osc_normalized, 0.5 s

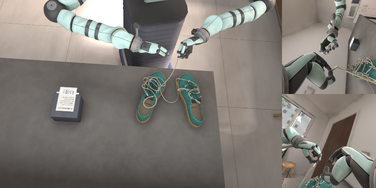R 451 -92 226, 19 75 -64, 65 39 65, 7, tips 15 26 90, 15 53 91, 5 37 62. L 475 -24 205, 60 -45 -66, -8 79 -61, 0, tips 15 -32 90, 16 -43 91, 5 -38 53. Base. Camera 917 -356 1014, -36 14 -92, 23 97 6

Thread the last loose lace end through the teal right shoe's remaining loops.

[0.119, -0.017, -0.138, 0.094, 0.382, -0.375, 0.82, 0.000, 0.000, 0.000, 0.000, 0.000, 0.000, 0.000, 0.000, 0.000, 0.089, -0.001, -0.106, -0.080, 0.160, 0.506, 1.00, 0.000, 0.000, 0.000, 0.000, 0.000, 0.000, 0.000, 0.000, 0.000, 0.000, 0.000, 0.000]
